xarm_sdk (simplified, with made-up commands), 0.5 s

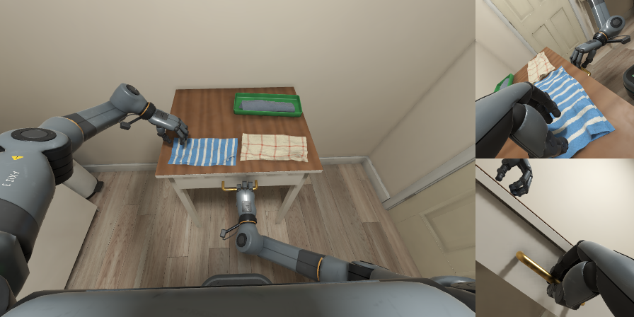R 490 -28 715, 76 -1 -64, 64 0 76, 0, tips 16 42 122, 24 56 124, 6 56 124, -14 61 120. L 642 233 860, 0 -4 -100, 4 100 -4, 34, tips 17 -22 123, 26 -72 125, 6 -72 125, -15 -72 121. Base. Head -2 54. Camera 127 -2 1440, 59 -2 -81, -3 -100 0
right.set_servo_cartesian([490.0, -28.4, 714.9, 130.2, 0.4, 89.3])
right.set_gripper_position(0)
right.move_thumb(16.4, 41.9, 121.8)
right.move_index(24.3, 56.0, 123.9)
right.move_middle(5.6, 55.8, 124.2)
right.move_ring(-13.9, 61.1, 120.4)
left.set_servo_cartesian([642.4, 233.2, 859.7, -178.0, 0.1, 177.5])
left.set_gripper_position(299)
left.move_thumb(16.8, -21.9, 123.5)
left.move_index(25.8, -72.3, 125.0)
left.move_middle(5.6, -72.0, 124.7)
left.move_ring(-14.8, -72.3, 121.2)
base.move(0.0, 0.0, 0.0)
head.move(-1.6, 54.0)

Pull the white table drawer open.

right.set_servo_cartesian([464.6, -28.1, 717.1, 129.8, 0.3, 89.2])
right.move_thumb(20.6, 67.6, 108.9)
right.move_index(22.6, 40.1, 116.9)
right.move_middle(5.6, 47.7, 119.7)
right.move_ring(-13.8, 57.8, 119.3)
left.set_servo_cartesian([640.5, 233.0, 861.2, -178.0, 0.2, 177.5])
left.set_gripper_position(297)
left.move_thumb(16.9, -21.7, 123.5)
left.move_index(26.3, -72.3, 125.0)
left.move_middle(5.6, -72.3, 124.6)
left.move_ring(-14.9, -72.6, 121.2)
base.move(-0.1, 0.0, 0.0)
head.move(-1.8, 54.0)
